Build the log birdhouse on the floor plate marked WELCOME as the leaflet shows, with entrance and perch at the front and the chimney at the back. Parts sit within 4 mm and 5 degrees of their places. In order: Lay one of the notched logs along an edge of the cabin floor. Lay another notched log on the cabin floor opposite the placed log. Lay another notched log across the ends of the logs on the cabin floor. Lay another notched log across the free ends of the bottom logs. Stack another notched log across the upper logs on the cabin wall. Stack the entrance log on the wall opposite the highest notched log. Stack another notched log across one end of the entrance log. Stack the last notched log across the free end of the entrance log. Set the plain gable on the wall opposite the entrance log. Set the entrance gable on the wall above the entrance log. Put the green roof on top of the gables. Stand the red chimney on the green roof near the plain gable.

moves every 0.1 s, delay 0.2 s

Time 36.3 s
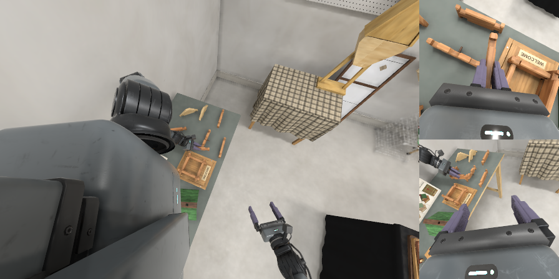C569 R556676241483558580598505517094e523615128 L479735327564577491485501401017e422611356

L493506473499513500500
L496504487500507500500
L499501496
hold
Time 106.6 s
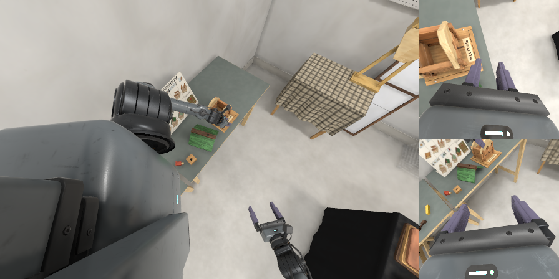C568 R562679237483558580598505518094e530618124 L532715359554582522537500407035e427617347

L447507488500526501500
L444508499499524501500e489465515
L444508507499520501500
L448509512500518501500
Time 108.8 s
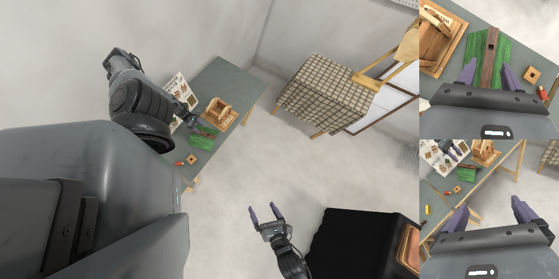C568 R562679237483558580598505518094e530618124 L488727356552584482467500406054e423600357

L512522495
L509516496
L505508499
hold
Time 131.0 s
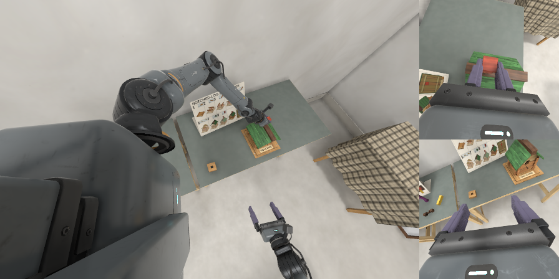C569 R560681236483558580598505517094e528621124 L598706363568568527536500407029e498604362

L500506499
L500505500499500500500
L500505500
L500506500
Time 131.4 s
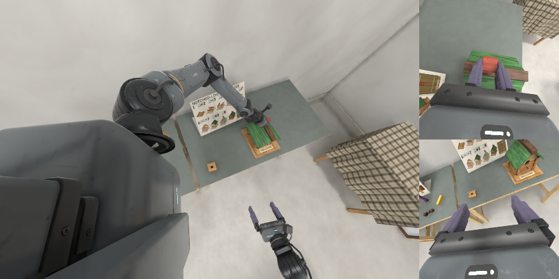C569 R560681236483558580598505517094e528621124 L598709362569568524536497407029e499606360

L500508499
L500500499500500500500
hold
hold
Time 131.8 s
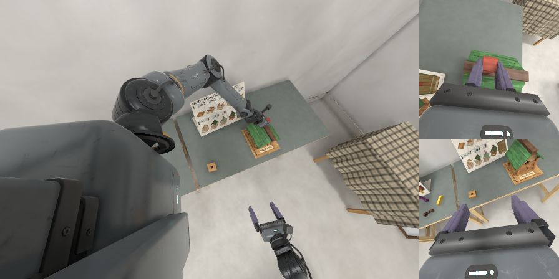C569 R560681236483558580598505517094e528621124 L598710363569568524536497407029e499606360

hold
hold
hold
L500498500
L500496500
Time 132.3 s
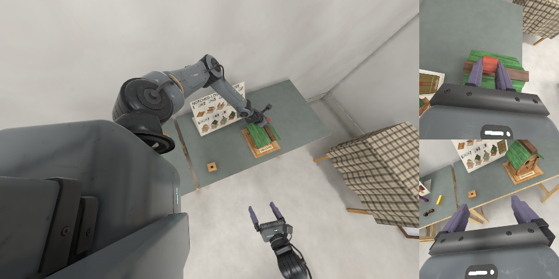C569 R560681236483558580598505517094e528621124 L598709362569568524536497407029e499606360

L500495500
L500494500
L500494500
L500495501
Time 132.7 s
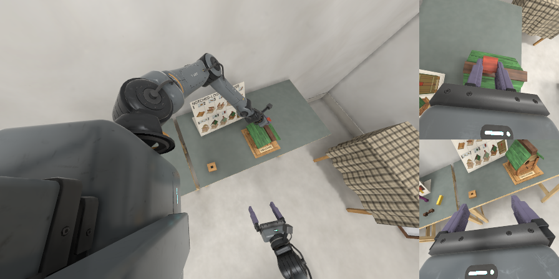C569 R560681236483558580598505517094e528621124 L598707362569568524536496407029e498605361

L500497500
hold
hold
hold
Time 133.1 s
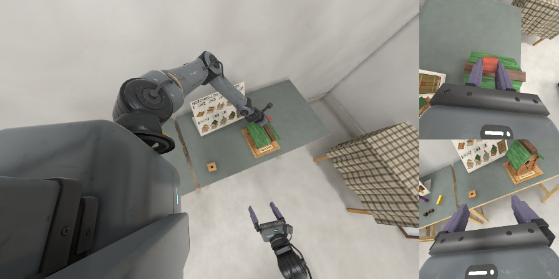C569 R560681236483558580598505517094e528621124 L598706362569568524536496407029e498604362

L500501501
L500503501
L500505500500500499500
L500506500
L499506501
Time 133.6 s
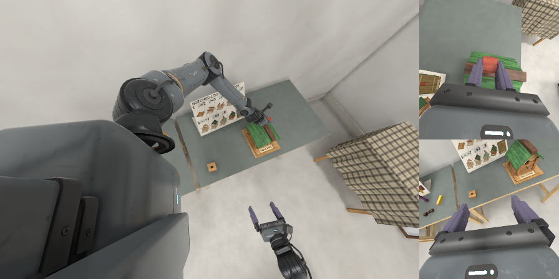C569 R560681236483558580598505517094e528621124 L598707362569568524536496407029e498605361

L499506501501500499500
L500506500
L500505499
L500507499
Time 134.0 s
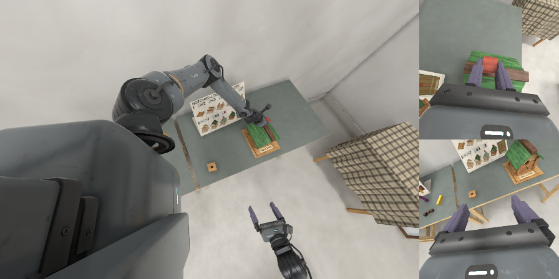C569 R560681236483558580598505517094e528621124 L598709363570567525536497407029e498607360

L500509499
L500500499
hold
hold
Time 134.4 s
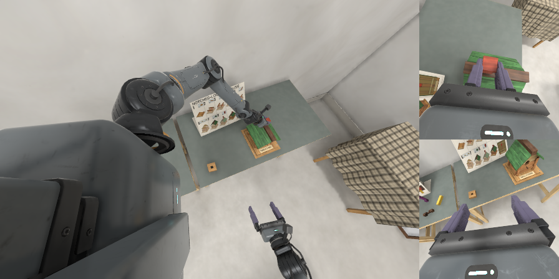C569 R560682236483558580598505517094e528621124 L598710362570567525536497407029e498607360

hold
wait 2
L500498500
L500496500
L500495501
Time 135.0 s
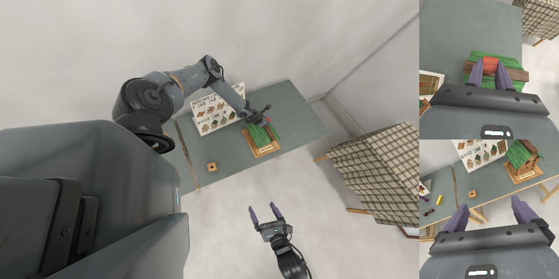C569 R560681236483558580598505517094e528621124 L598709363570567525536497407029e498607360

L500494501
L500493500
L500494500
L500497500
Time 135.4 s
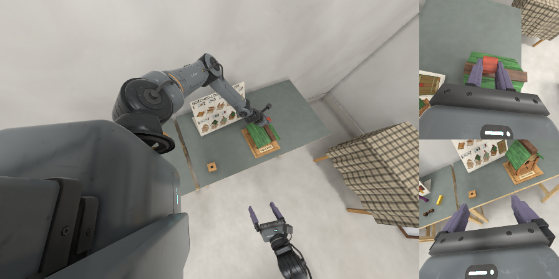C569 R560681236483558580598505517094e528621124 L598707363570567525536497407029e498605362

hold
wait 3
L499500500
hold
hold
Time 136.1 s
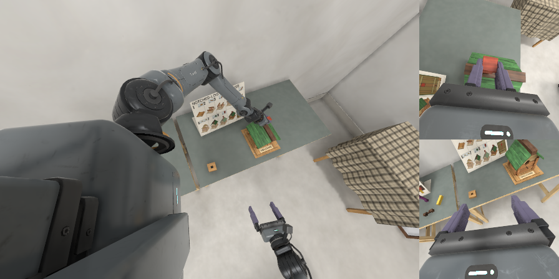C569 R560681236483558580598505517094e528621124 L598706363570567525536497407029e497605362

hold
L500502500
L500504500
L500505499500501500500
L500506499
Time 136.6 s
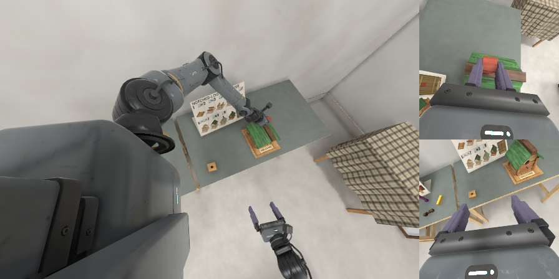C569 R560681236483558580598505517094e528621124 L598706363570567525536497407029e497605362

L500506500
L500505500501500499500
L500505501
L500506500
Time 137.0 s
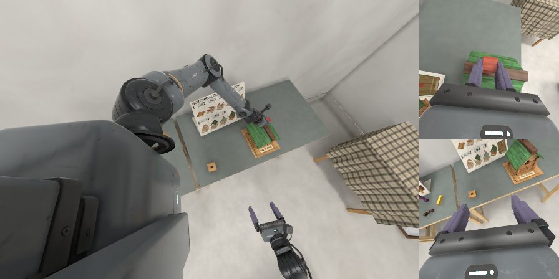C569 R560681236483558580598505517094e528621124 L598709362571566524535497406029e498607361

L500506499
L500506500
L500505501
L500505500
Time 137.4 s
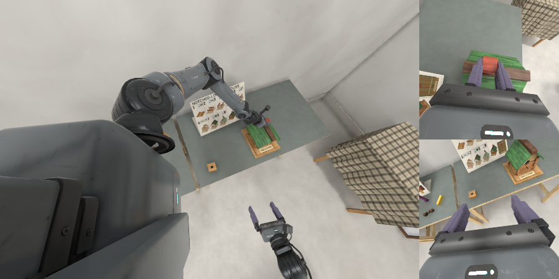C569 R560681236483558580598505517094e528621124 L598712363571566525535497406029e499609359

L500504499
hold
L500500500
hold
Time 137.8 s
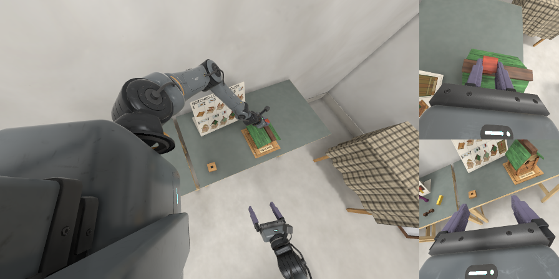C569 R560681236483558580598505517094e528621124 L598713362571566525535497406029e499610358

hold
L500500500500500500518
hold
hold
L500500500
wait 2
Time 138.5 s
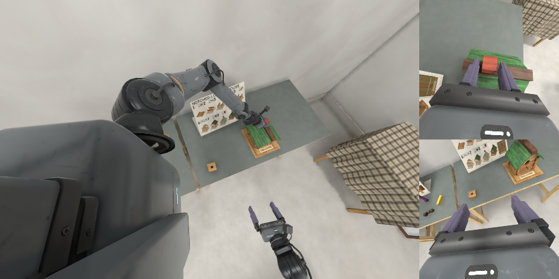C569 R560681236483558580598505517094e528621124 L598713363571566525535497406047e499610358

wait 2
L500485500500500500540
L500468500500500500540
L499454501500500500540
L496448499500500500540
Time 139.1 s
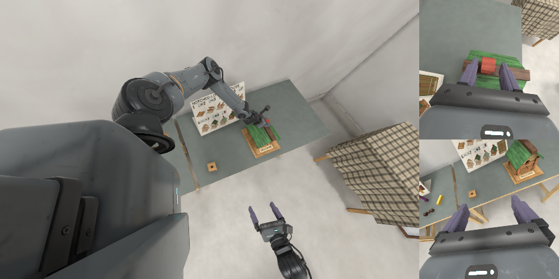C569 R560681236483558580598505517094e528621124 L598709362571566525535497406047e498608360

L493447498500500500540
L491452497500500501535
L488465495
L486478494
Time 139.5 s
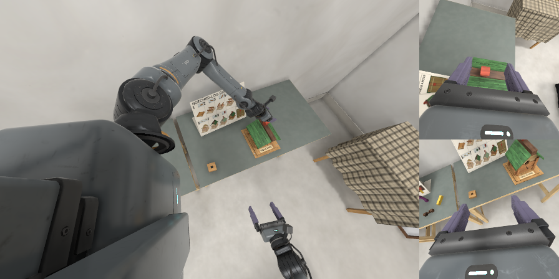C569 R560681236483558580598505517094e528621124 L595684362571566525535497407087e488593370

L489491495
hold
hold
hold
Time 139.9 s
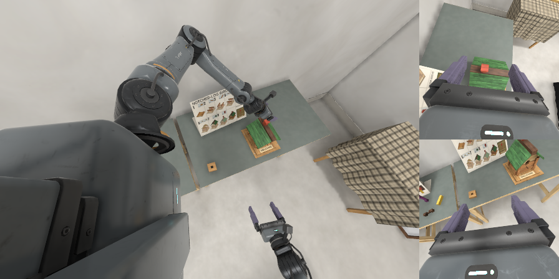C569 R560681236483558580598505517094e528621124 L591678360570566525535497407094e484589372

hold
hold
hold
hold
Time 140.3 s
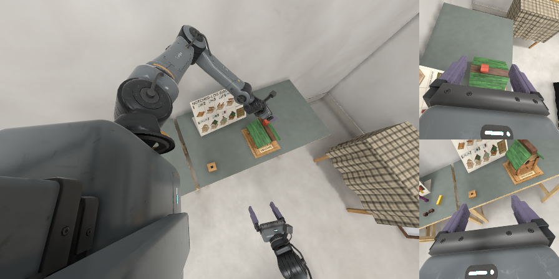C569 R560681236483558580598505517094e528621124 L591678360570566525536497407094e484589372

hold
hold
hold
hold
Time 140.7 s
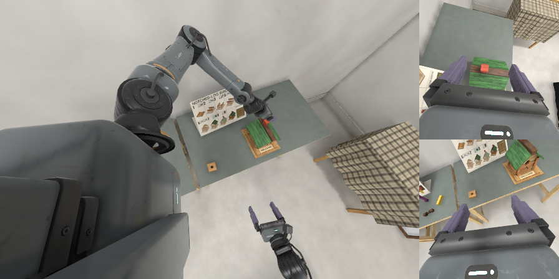C569 R560681236483558580598505517094e528621124 L591678360570566525536497407094e484589372

done
